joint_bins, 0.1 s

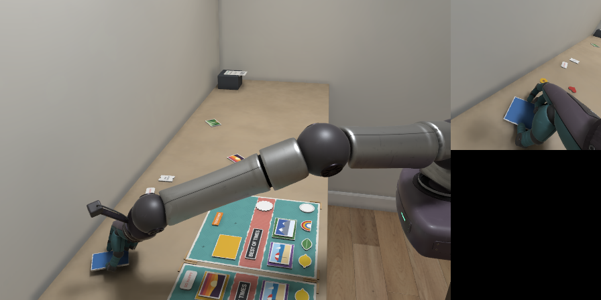R joints -34 81 -30 34 -12 46 114, 808 245 799, 40 25 -88, 46 -89 -5, 32, tips 16 15 112, 16 79 113, 6 45 63, -10 43 56, -22 42 51. Torso joints 635. Base. Camera 365 884 1439, 21 -87 -45, -97 -23 -2

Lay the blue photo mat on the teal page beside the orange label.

125 113 129 158 125 106 120 44 128 128 128 128 128 128 128 128 128 128 128 128 128 128 128 128 128 128 128
